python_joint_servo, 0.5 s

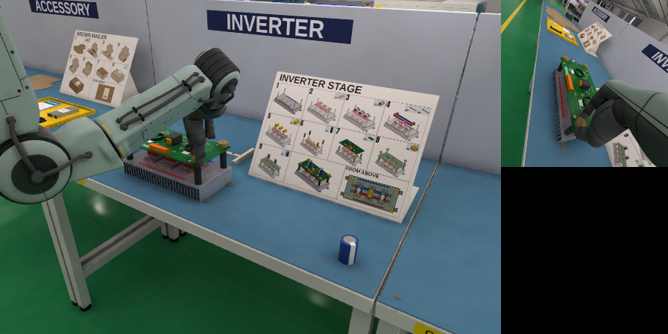R joints 17 -1 111 37 -93 -63, 492 12 125, 3 4 -100, 60 80 5, 8, tips 20 36 149, 22 73 151, 8 53 83, -14 49 74. Torso joints 763. Base. Camera -118 -542 517, 74 49 -46, 55 -84 0
arm.servo_j([0.299, -0.022, 1.932, 0.646, -1.624, -1.094])
arm.gripper.move(0.008)
arm.move_thumb(0.020, 0.036, 0.149)
arm.move_index(0.022, 0.073, 0.151)
arm.move_middle(0.008, 0.053, 0.083)
arm.move_ring(-0.014, 0.049, 0.074)
torso.move(0.763)
base.move(0.000, 0.000, 0.000)

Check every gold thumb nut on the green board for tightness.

arm.servo_j([0.286, -0.066, 1.976, 0.603, -1.549, -0.991])
arm.gripper.move(0.000)
arm.move_thumb(0.025, 0.078, 0.130)
arm.move_index(0.030, 0.028, 0.127)
arm.move_middle(0.008, 0.054, 0.077)
arm.move_ring(-0.014, 0.050, 0.070)
